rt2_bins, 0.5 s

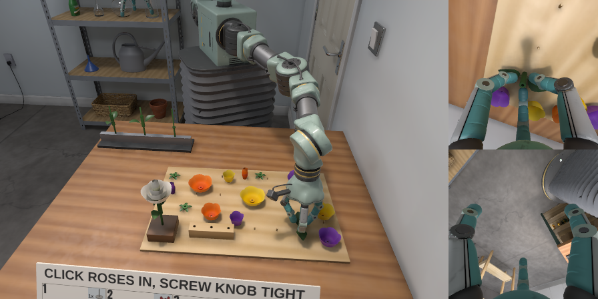R 348 -399 343, 0 0 -100, 0 100 0, 142, tips 0 -82 147, 71 41 147, -71 41 147. L 119 866 48, 0 10 -99, 50 -86 -9, 24, tips 0 20 146, 17 -10 147, -17 -10 147. Base. Camera 492 1307 672, -28 -76 -58, -94 34 0

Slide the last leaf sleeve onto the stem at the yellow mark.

0 128 128 128 128 128 128 0 128 128 128 128 128 128 128 128 128 128 128 128 128 128 128 238 128 122 128 122 132 128 134 132 128 128 128 128
